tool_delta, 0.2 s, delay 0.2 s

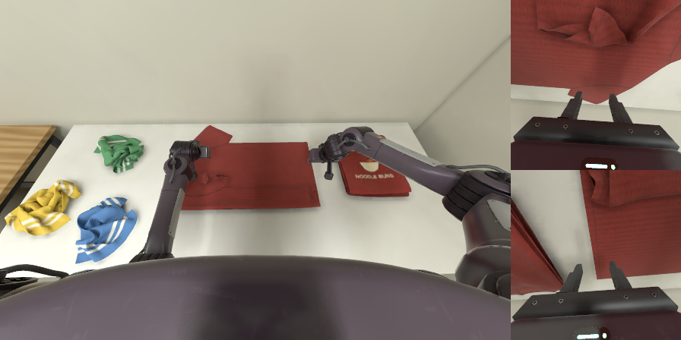R 267 687 473, 0 92 39, -100 0 0, 50. L -235 671 502, 0 82 57, -100 0 -1, 50. Base. Head 0 58. Camera 1582, 0 85 53, 100 0 0

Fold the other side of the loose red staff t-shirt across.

R495501497500496500500 L500500500 B500500500 E499500
